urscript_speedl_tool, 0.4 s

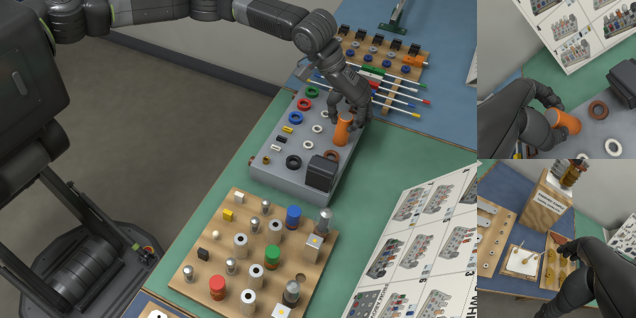R -329 559 100, 0 100 0, 72 0 -70, 96, tips 15 -12 123, 21 106 124, 4 106 125, -13 107 122, -28 104 102. L 235 700 689, 0 100 -1, -88 1 47, 24, tips 15 -26 124, 24 -63 125, 6 -67 125, -10 -43 56, -22 -42 51. Base. Camera 807, 0 77 64, 100 1 0

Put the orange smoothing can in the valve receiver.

speedl(in_tool([0.001, 0.001, 0.000, 0.00, 0.00, 0.00]), a=5) # right
rq_move(0) # right
set_thumb([0.000, 0.000, 0.000]) # right
set_index([0.000, 0.000, 0.000]) # right
set_middle([0.000, 0.000, 0.000]) # right
set_ring([0.000, 0.000, 0.000]) # right
set_little([0.000, 0.000, 0.000]) # right
speedl(in_tool([0.000, -0.001, -0.010, 0.00, 0.00, 0.00]), a=5) # left
rq_move(230) # left
set_thumb([0.000, 0.000, 0.000]) # left
set_index([0.000, 0.000, 0.000]) # left
set_middle([0.000, 0.000, 0.000]) # left
set_ring([0.000, 0.000, 0.000]) # left
set_little([0.000, 0.000, 0.000]) # left
set_base([0.000, 0.000, 0.000])
